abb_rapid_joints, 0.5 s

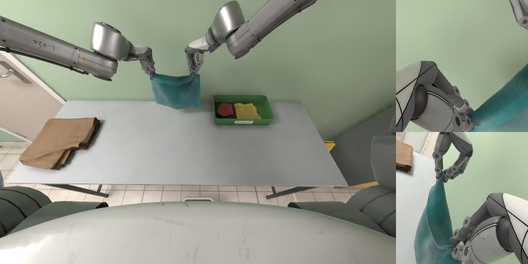R joints 123 37 -138 100 56 8 71, 681 20 1141, 4 8 -100, 52 85 9, 0, tips 17 42 135, 27 56 136, 6 49 133, -11 51 131. L joints 112 68 -131 119 29 -34 104, 683 213 1133, 17 -3 -98, -96 20 -18, 0, tips 16 -37 135, 24 -53 135, 8 -55 137, -12 -52 132. Torso joints 811. Base. Head 0 57. Camera 127 1 1496, 54 0 -84, 0 -100 0
T_ROB_R: MoveAbsJ [122.9,36.6,-138.3,100.5,55.6,7.9,71.0], vmax, fine, tool0;
T_ROB_R: g_MoveTo 0.0;
T_ROB_R: Set_thumb [17.0,41.9,134.9];
T_ROB_R: Set_index [27.3,55.5,136.2];
T_ROB_R: Set_middle [5.6,48.6,133.5];
T_ROB_R: Set_ring [-11.1,51.2,131.2];
T_ROB_L: MoveAbsJ [112.1,67.7,-130.5,119.0,29.2,-33.6,104.2], vmax, fine, tool0;
T_ROB_L: g_MoveTo 0.5;
T_ROB_L: Set_thumb [16.3,-37.4,135.5];
T_ROB_L: Set_index [23.9,-52.8,135.2];
T_ROB_L: Set_middle [7.6,-55.4,136.6];
T_ROB_L: Set_ring [-11.5,-51.7,131.6];
Set_torso [810.9];
Set_base [0.0,0.0,0.0];
Set_head [0.0,57.2];

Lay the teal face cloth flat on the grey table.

T_ROB_R: MoveAbsJ [122.9,36.5,-138.4,100.4,55.6,7.9,71.0], vmax, fine, tool0;
T_ROB_R: Set_thumb [19.8,64.4,126.1];
T_ROB_R: Set_index [21.6,40.7,130.2];
T_ROB_R: Set_middle [5.5,47.0,132.7];
T_ROB_R: Set_ring [-11.1,51.8,131.3];
T_ROB_L: g_MoveTo 0.0;
T_ROB_L: Set_thumb [19.1,-62.3,126.3];
T_ROB_L: Set_index [21.7,-40.5,130.5];
T_ROB_L: Set_middle [6.3,-46.9,132.2];
T_ROB_L: Set_ring [-11.5,-51.6,131.6];
Set_base [-0.1,0.1,0.0];
Set_head [0.1,57.2];
